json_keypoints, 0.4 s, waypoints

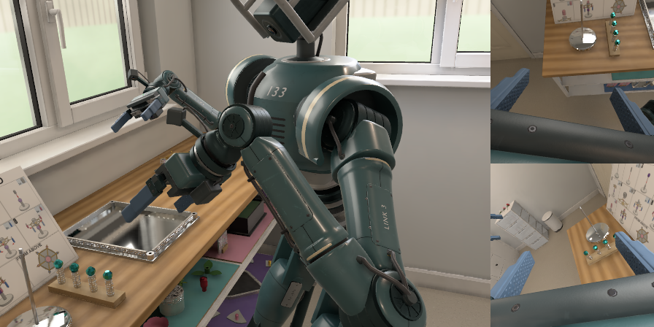R 372 -341 377, 62 71 -33, 62 -70 -36, 110. L 388 194 356, 59 -43 -68, -75 -60 -27, 110. Base. Camera 467 869 660, -30 -89 -33, -94 33 -3
{"right": {"points": [297.6, -426.8, 416.8, 331.6, -295.7, 400.1, 411.9, -386.9, 353.8]}, "left": {"points": [317.0, 246.0, 437.9, 338.5, 155.1, 338.4, 436.7, 232.7, 373.7]}, "base": [0.0, 0.0, 0.000]}

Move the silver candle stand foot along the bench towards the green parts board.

{"right": {"points": [406.7, -398.3, 372.1, 433.2, -264.8, 381.3, 500.0, -335.3, 295.0]}, "left": {"points": [317.2, 246.0, 437.7, 338.7, 155.1, 338.2, 436.9, 232.7, 373.4]}, "base": [0.0, -0.1, 0.000]}
